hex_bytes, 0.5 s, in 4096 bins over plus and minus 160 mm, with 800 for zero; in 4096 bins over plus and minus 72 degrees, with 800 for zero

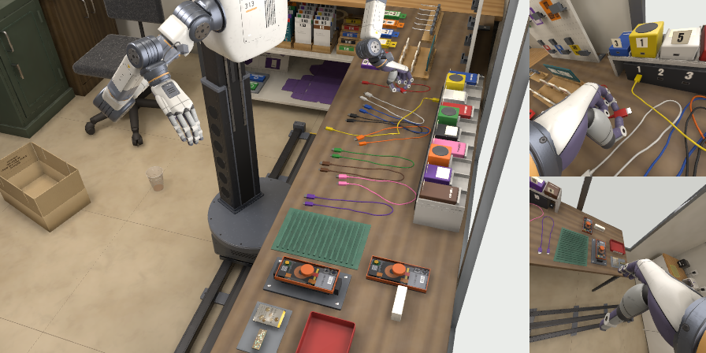R -269 865 1186, 0 100 0, 67 0 -75, 96, tips 15 -12 123, 21 106 124, 4 106 125, -13 107 122, -28 104 102. L 445 1179 1778, 16 94 -30, -90 2 -43, 4, tips 18 -33 106, 19 -60 108, 7 -45 63, -11 -43 56, -22 -42 51. Base. Camera 1237, -4 66 75, 100 6 0

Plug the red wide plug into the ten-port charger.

800800800800800800000800800800800800800800800800800800800800800800B0079DA249557F4459FFF800800800800800800800800800800800800800800800800800800
